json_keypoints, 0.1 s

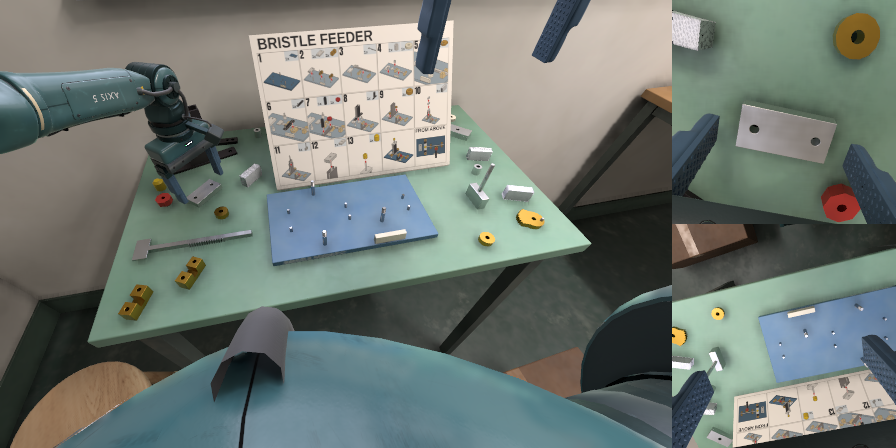R 358 -212 1157, 0 0 -100, 0 100 0, 110. L 626 170 836, 0 -1 -100, -75 66 -1, 92. Base. Head -12 50. Camera 105 -16 1258, 63 -13 -77, -21 -98 0
{"right": {"points": [358.4, -212.2, 1277.3, 358.4, -277.2, 1157.3, 358.4, -147.2, 1157.3]}, "left": {"points": [626.1, 171.1, 955.6, 584.1, 207.2, 835.3, 668.2, 133.2, 836.0]}, "base": [0.0, 0.0, 0.000], "head": [-0.210, 0.871]}

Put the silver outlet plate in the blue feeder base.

{"right": {"points": [358.7, -212.2, 1277.4, 358.7, -277.2, 1157.4, 358.7, -147.2, 1157.4]}, "left": {"points": [626.2, 171.9, 945.0, 584.2, 208.3, 824.8, 668.6, 134.7, 825.2]}, "base": [-0.1, 0.1, 0.000]}
